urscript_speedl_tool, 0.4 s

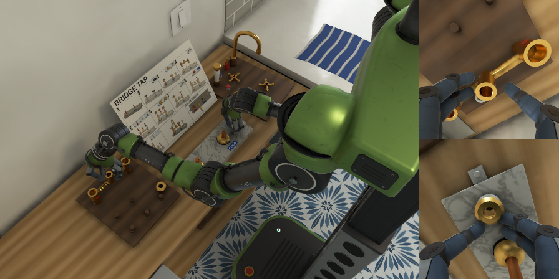R 83 1214 892, 0 100 0, 55 0 -83, 20, tips 0 -14 142, 12 22 145, -12 25 145. L -363 1169 641, 0 100 0, -98 0 -18, 41, tips 0 30 145, 12 -29 146, -12 -29 146. Base. Camera 1262, 0 83 56, 100 0 0

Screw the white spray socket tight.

speedl(in_tool([0.038, 0.002, 0.000, 0.00, 0.00, 0.00]), a=5) # right
rq_move(175) # right
set_thumb([0.000, -0.023, 0.006]) # right
set_index([0.000, 0.020, 0.003]) # right
set_middle([0.000, 0.007, 0.002]) # right
speedl(in_tool([0.000, -0.004, -0.003, 0.00, 0.00, 0.00]), a=5) # left
rq_move(170) # left
set_thumb([0.000, 0.000, 0.000]) # left
set_index([0.000, 0.000, 0.000]) # left
set_middle([0.000, 0.000, 0.000]) # left
set_base([-0.001, -0.001, -0.002])
